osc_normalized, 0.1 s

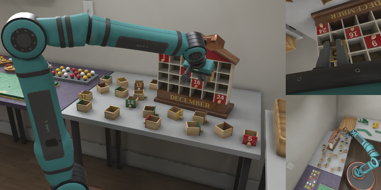R 561 -320 227, 64 0 -76, 1 100 1, 13. Base. Camera -515 -684 671, 77 47 -43, 52 -85 1

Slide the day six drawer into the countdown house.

[0.020, -0.085, 0.024, -0.003, -0.007, 0.014, 0.84, 0.000, 0.000, 0.000]
